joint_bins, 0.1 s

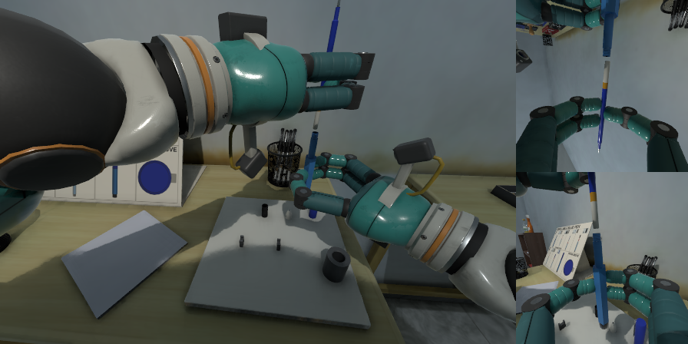R joints 14 34 -34 117 14 -8 104, 447 -35 152, 71 70 -1, 70 -71 2, 9, tips 0 -15 129, 12 11 129, -12 11 130. L joints 31 29 -41 131 -4 -36 -53, 439 -48 281, 70 -71 2, 71 70 2, 2, tips 0 11 129, 12 -8 131, -12 -9 130. Torso joints 472. Base. Head 6 32. Camera 197 9 296, 85 9 -52, 10 -99 0

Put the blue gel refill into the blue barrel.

128 128 128 128 128 128 128 0 128 128 128 128 128 128 128 128 128 127 127 128 127 127 129 128 0 128 128 128 128 128 128 128 128 128 128 128 128 128 128 128
